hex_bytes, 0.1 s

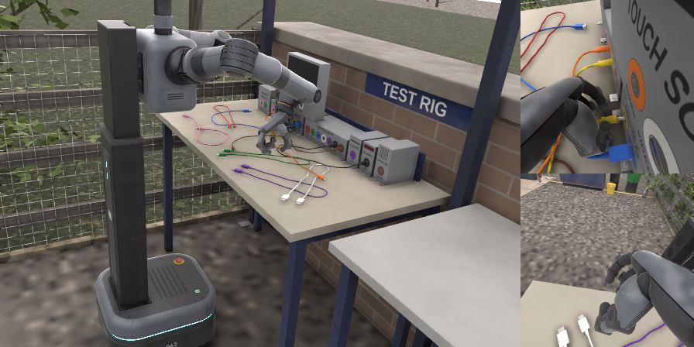R 90 577 1444, 25 88 -40, -95 14 -29, 18, tips 17 22 108, 26 70 109, 6 44 75, -13 40 67. L 180 707 2107, 51 86 7, 62 -31 -72, 0, tips 15 -37 107, 25 -56 110, 6 -45 63, -14 -43 56. Base. Camera 1568, 3 41 91, 100 -7 0

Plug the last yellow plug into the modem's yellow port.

800800800800800800CEA800800800800800800800800800800800800800800800800800800FFF800800800800800800800800800800800800800800800
